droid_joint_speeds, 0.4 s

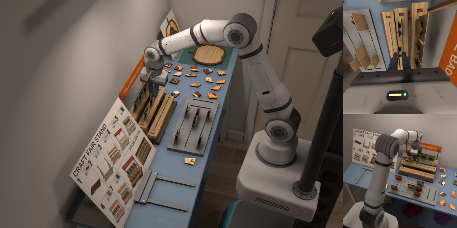R joints 3 26 97 0 53 -100, 617 -25 964, 8 0 -100, 99 13 8, 12. Torso joints 440. Camera 1 1181 2010, 31 -69 -65, -92 -40 -1

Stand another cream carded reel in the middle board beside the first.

[-0.01, 0.08, -0.03, 0.00, -0.05, 0.01, 1.00, 0.000]
